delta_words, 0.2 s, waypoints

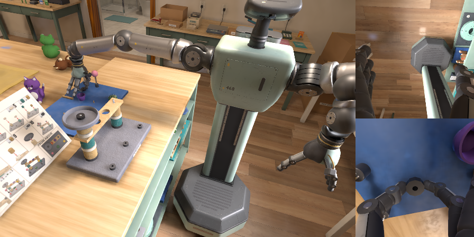R -529 736 1156, 0 100 -1, -46 -1 -89, 23, tips 0 -21 145, 23 95 136, 0 20 146, -23 97 134. L 454 563 440, 0 100 0, -94 0 33, 126, tips 0 76 145, 23 -74 147, 0 -74 147, -23 -74 147. Base. Camera 1611, 4 63 78, 100 -7 0

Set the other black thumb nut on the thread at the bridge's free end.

R right 1 up 19 tipaway 0 close 15t500511497i500496503m500484494r500493506 L right 0 B500500500
